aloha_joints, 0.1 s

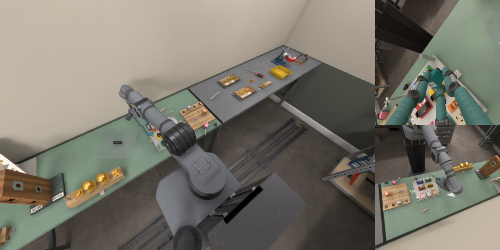R joints -7 -1 95 15 -51 140 -37, 540 82 100, -63 -3 -78, 12 98 -13, 32. Torso joints 865. Base. Camera -1 129 880, 47 -32 -82, -56 -83 0
[-0.126, -0.011, 1.656, 0.256, -0.885, 2.448, -0.640, 0.25, 0.865, 0.000, 0.000, 0.000]

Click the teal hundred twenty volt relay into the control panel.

[-0.122, 0.045, 1.632, 0.278, -0.808, 2.399, -0.412, 0.00, 0.862, 0.000, 0.000, 0.000]
